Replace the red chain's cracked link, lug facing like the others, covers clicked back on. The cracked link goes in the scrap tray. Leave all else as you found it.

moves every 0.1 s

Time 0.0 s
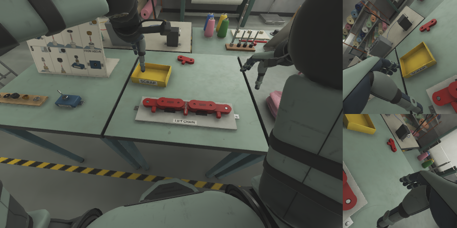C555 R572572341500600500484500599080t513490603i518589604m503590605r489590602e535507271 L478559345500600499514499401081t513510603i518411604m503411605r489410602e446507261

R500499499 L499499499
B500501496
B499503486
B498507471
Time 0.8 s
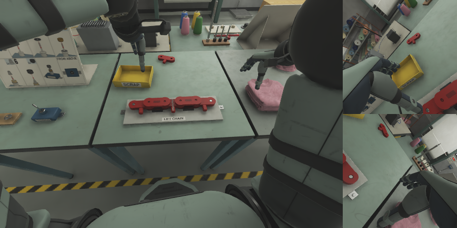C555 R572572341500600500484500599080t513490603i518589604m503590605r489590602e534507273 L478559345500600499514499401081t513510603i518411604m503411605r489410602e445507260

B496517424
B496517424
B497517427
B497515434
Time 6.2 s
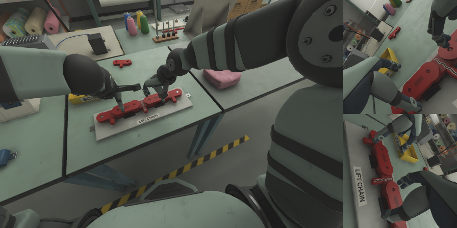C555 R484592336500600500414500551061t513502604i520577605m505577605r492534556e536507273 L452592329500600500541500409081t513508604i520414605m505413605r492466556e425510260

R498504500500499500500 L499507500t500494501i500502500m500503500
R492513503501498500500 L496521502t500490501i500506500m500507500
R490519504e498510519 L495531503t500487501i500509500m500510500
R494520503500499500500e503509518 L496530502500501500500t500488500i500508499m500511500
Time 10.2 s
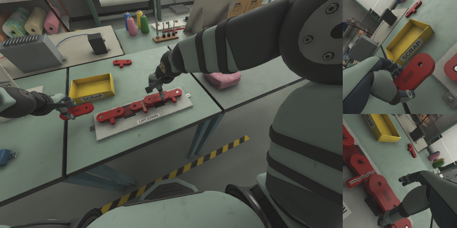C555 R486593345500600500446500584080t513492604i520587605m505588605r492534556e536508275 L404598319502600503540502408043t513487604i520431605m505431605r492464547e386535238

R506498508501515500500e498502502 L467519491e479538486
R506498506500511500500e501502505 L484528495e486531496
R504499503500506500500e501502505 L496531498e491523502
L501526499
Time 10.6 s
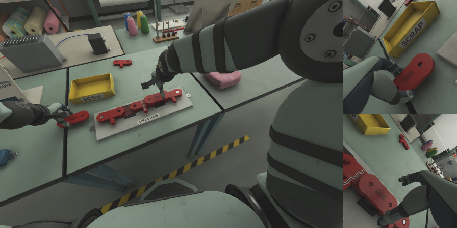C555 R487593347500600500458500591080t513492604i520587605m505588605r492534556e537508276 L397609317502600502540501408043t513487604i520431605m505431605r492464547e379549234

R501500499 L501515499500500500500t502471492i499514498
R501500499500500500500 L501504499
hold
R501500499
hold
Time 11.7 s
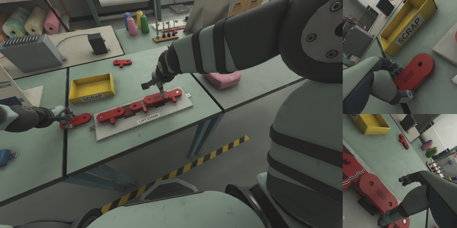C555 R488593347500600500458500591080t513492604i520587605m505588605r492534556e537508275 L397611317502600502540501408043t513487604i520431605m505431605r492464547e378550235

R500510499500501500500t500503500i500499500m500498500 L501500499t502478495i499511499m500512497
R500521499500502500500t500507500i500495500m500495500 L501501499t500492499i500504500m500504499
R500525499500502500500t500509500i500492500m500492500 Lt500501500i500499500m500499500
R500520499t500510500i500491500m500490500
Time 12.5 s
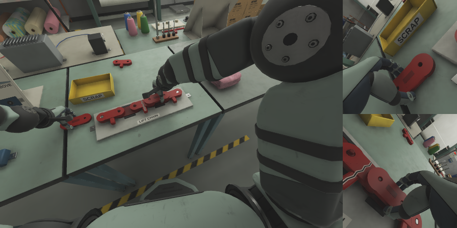C555 R487603347500600500460500592047t513511604i520570605m505570605r492534556e533512280 L398612317502600502540501408049t513490604i520429605m505429605r492464547e378550235

Rt500499500i500499500m501500500 L501483499500503500500t500511500i500491500m500491500r500501504
Rt501514498i499494499m500494498r500500499 L503468499500505501500t500508500i500494500m500494500r500500505
R502499498t502531492i499488498m500488496r500500497 L513461501500508501500t500504500i500498500m500498500r500501505
Rt504540486i498481496m499482494 L526465503499511501500i500501500m500501500r500501504
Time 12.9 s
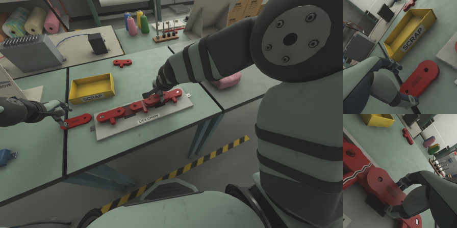C555 R487603347500600500460500592044t513512604i520569605m505569605r492534555e533511280 L399601317502600501533501406066t512499604i520421606m505421605r492465552e380547233

Rt504537487m499481494 L540478507499512501500t500499500i500502500m500502500r500501504
Rt504538487i498478496m499479494r500500498 L550492509500512501500i500502500
Rr500500498 L555499509500512500500i500502500
Rt503538486m500479494r500500498 L557500509500512500500
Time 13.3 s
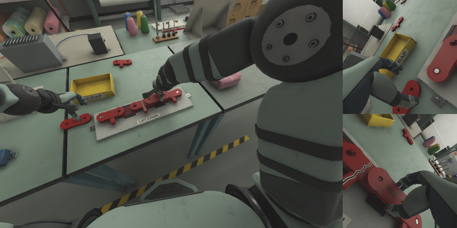C555 R487603347500600500460500592042t513513604i519569605m504568605r492534552e533512280 L415596320500600501518500402063t512498604i520423605m505423605r492466555e386535241

L556499509500512500500e521480529
Rr500500498 L556499509500512500500e523483530
L555499509500512500500e525484529
L555499509500512500500e528485530
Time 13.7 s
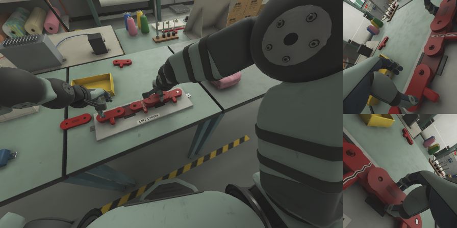C555 R487603347500600500460500592042t513513604i519568605m505568605r492534550e533511279 L441596325500600500499500400062t512498604i520423605m505423605r492466556e396527253

Rr500501498 L555499509501512500500
L554500509501511500500
L544508507500509500500
L530516504500506500500
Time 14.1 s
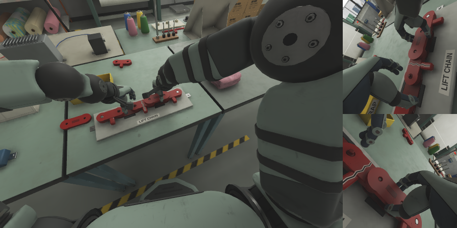C555 R487603347500600500460500592042t513513604i519568605m505568605r492535548e533511279 L462598328499600500483500401062t512498604i520423605m505423605r492466556e408522264

Rr500501499 L515521502
L505522500
L500519498500501500500
L500515497
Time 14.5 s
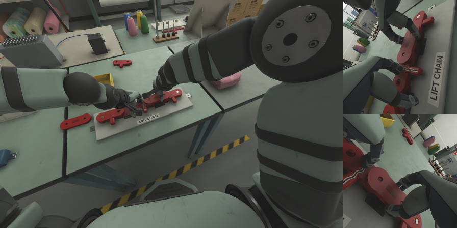C555 R487603347500600500460500592042t513513604i519569605m505568605r492536547e533512280 L466605330500600502481501402062t512498604i520423605m505424604r492466556e411524269

R501497499502500501500 L500515496
R501495499503500501500
R500494499503500501500
R500492499504500502500 Lm501499502
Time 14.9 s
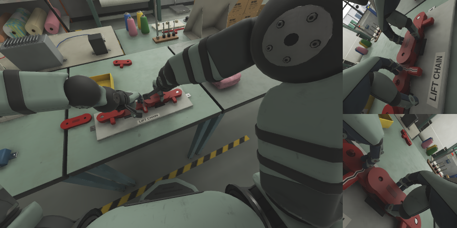C555 R487602348499600503460497592042t513514604i519569606m505569605r492536547e533511279 L466605330501600505481505402062t512498604i519423605m504424604r492466556e411525270

R501493499504500502500
R501495500503500502500 L499513497m502499503
R501497501502500501500 Li501501500
hold
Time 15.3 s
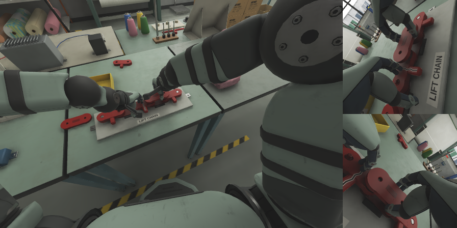C555 R487600348497600508460492591042t513514604i519569606m505569605r492536547e533510278 L466605330501600505481505402062t512498604i520423605m505423604r492466556e411525271

hold
Lm502499503
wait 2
R500500501 Lm502498504
R500500502
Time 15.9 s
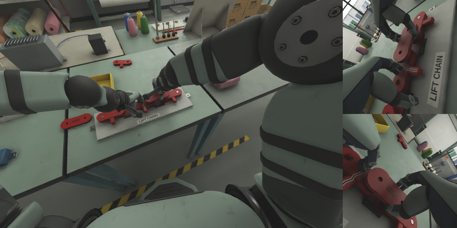C555 R487600348497600508460491591042t513514604i519569606m505569605r492536547e533510278 L466605331500600505481505402062t512498604i520423605m505424604r492466556e411525271

hold
hold
hold
R503487502t502536488i499479496m500480494 L500498497t500496500i500504500m501503501
R507474505499500500500t502534488i499480496m500481494 L500485498494499500500t500492500i499504500m500504500r500500499
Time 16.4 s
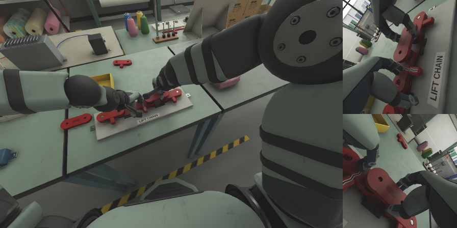C555 R487598348497600508460492591042t512514604i519569606m505569605r492536547e534510277 L465605330500600503481503402061t512498604i520424605m506423606r492466556e411524270

R518469514498499500500t502533489 L501481502497492500500t501481499i499509500m500511498r500500498e507492497
R529473521497499499500t503533490i499481497m500482495 L501485504499485500500t502470495i499515499m499516497r500500497e516491503
R535478526496499498500t503533490i499482497 L501493506499482500500t500504500i500499500m500499500r500500501
R534482527496499498500 L501496508500481500500
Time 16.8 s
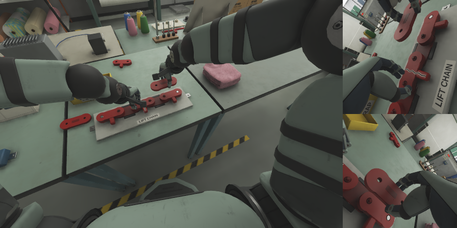C555 R497587356499600504459496591043t512513604i521568605m506568605r492536547e542508277 L465599331500600501498501400027t514475603i519436605m505437604r492466553e416520269

R528485523497499499500t503533490i498483497 L500498507500481500500
R520489516498499499500t504532490 L500498506500481500500
R511493508 L500498506500481500500
Rm499483495 L500500506500482500500t500501500
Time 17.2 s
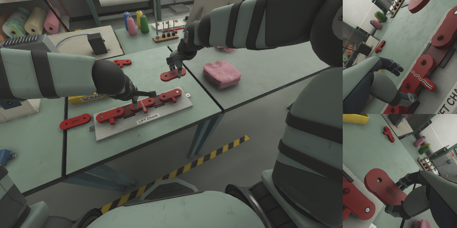C555 R506582363500600500458500591043t512513604i520568605m506568605r492536547e547509280 L465599334500600500526500403054t513494604i520427605m505428605r492466556e427518272

L500508504500486500500
L500515503500490500500
L500520502500494500500
L499520500
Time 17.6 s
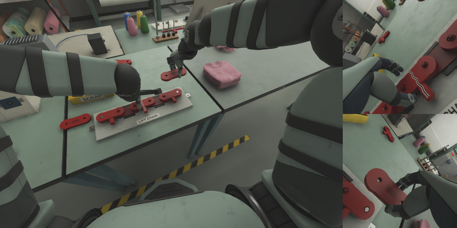C555 R506582363500600500458500591043t512513604i520568605m506568605r492536547e547509280 L465604336500600500541500409054t512494604i520427605m505428605r492466556e434520277

L499514499
hold
hold
L501499498
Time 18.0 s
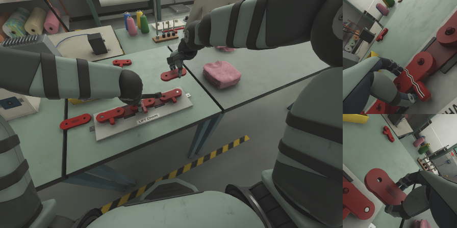C555 R506582363500600500458500591043t512513604i520568605m506568605r492536547e547509280 L465608336500600500541500409054t512494604i520427605m505428605r492466556e434521279

hold
hold
R500499498t505532491
hold
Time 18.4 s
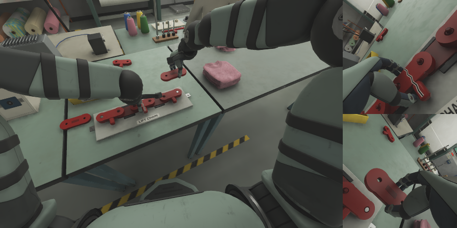C555 R506582363500600500458500591043t512513604i520568605m506568605r492536547e547509280 L465607336500600500541500409054t512494604i520427605m505428605r492466556e434521279

R499498498
hold
Rt502532490m499484496
hold
Lt500496500i500504500m500503500
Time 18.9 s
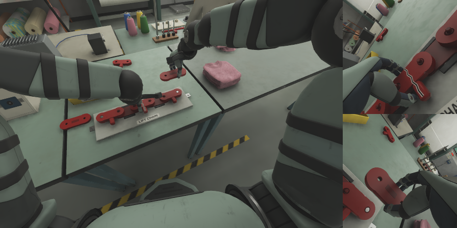C555 R506582363500600500458500591043t514512604i520568605m505568605r492536547e547508280 L465607336500600500541500409054t512494604i520427605m505428605r492466556e434521279

Lt500495500i500505500m500505500
Lt500495500i500505500
Lt500495500i500505500m500505500
Lt500496500i500505500m500505500
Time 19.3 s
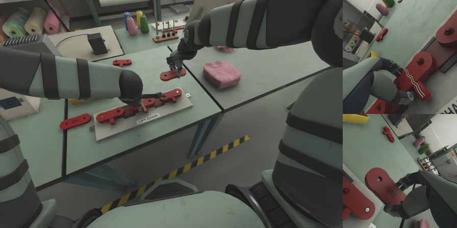C555 R506582363500600500458500591043t514512604i520568605m505568605r492536547e547508280 L465607336500600500541500409044t513489604i520432605m505432605r492466556e434521279

Lt500496500i500505500m500505500
Lt500496500i500499500m500499500
Lt500495500i500502500m500502500
Rt501532490m500485496 Lt501484497i499508499m500507498r500500498
Lt502475493i499514497m499514496
L500495499t502473492i499515497m499515495r500500497
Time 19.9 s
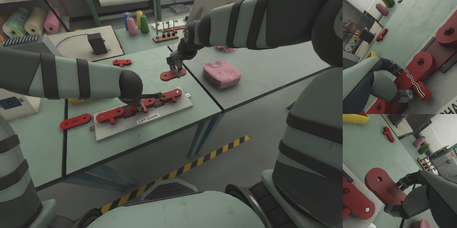C555 R506582363500600500458500591043t513512604i520568605m505568605r492536547e547508280 L465607336500600500541500409038t513485604i520434605m505435605r492466554e434521279

L500487499t502472492i499517497m499516496
L498477500r500500498
L494471501m500515496r500500498
L482475507i499515497r500500498e483496490
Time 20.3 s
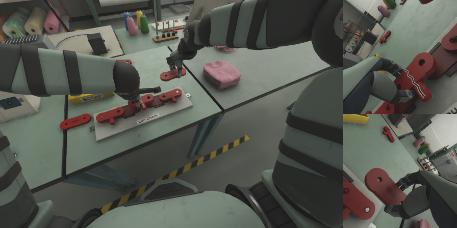C555 R506582363500600500458500591043t513512604i520568605m505568605r492536547e547508280 L464600336500600500541500409037t512486605i520436605m505436605r492466552e433518275

L465486515500501500500
L452495521500502500500r500500498
L448498523501502500500
L447498523501502500500
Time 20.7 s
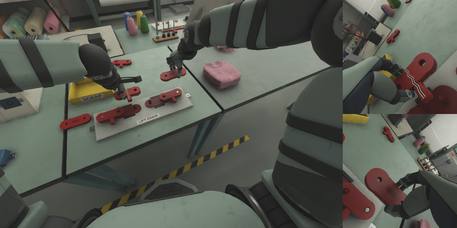C555 R506582363500600500458500591043t513512604i520568605m505568605r492536547e547509280 L447596344500600500539500408037t512486605i520436605m505436605r492466550e421520272

R501499498 L448499523r500499498
L448499523500501501500
L448499523500502501500
L448498523501502500500
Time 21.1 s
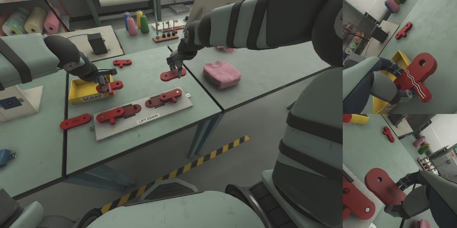C555 R506582363500600501458500591043t513512604i520568605m505568605r492536547e547508280 L425596355500600500537500407037t512486605i520436605m505436605r492465548e411525271

L448499522501502500500t503471492i498515497r500499499e485518505
L453499520
L462499516
L476498511501501501500
